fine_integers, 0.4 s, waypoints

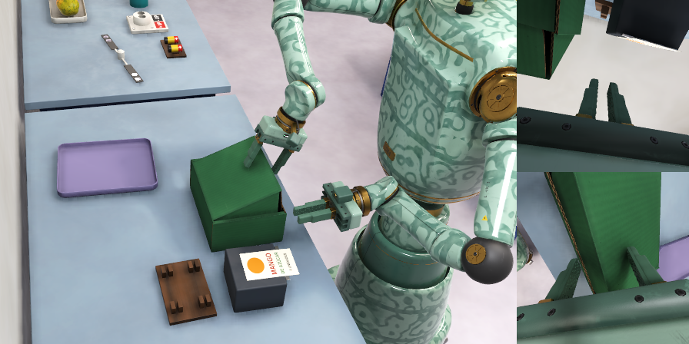R 490 -4 938, 40 0 -92, 92 2 40, 70. L 459 190 948, 100 5 -7, -5 100 -2, 15. Base. Camera 888 1059 1822, -27 -73 -62, -96 27 9
48997,-368,93846,19795,20148,4131,6966,45906,19004,94766,-608,16357,244,1524,0,0,0

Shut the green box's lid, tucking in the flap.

46872,-389,94163,20093,20459,3575,6957,45865,18983,94785,-606,16355,244,1523,-11,6,-3
